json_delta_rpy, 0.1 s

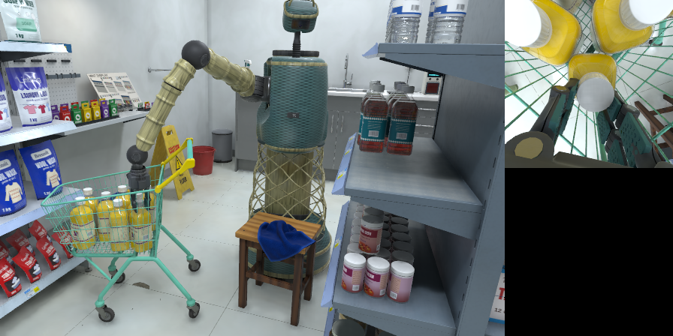R 633 -649 564, 2 1 -100, -61 79 0, 39. Base. Camera 2030 -37 1195, -95 -9 -29, -10 99 2

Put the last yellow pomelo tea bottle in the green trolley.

{"arm": {"position": {"x": 0.1, "y": 0.4, "z": -1.5}, "grip": 0.49}}
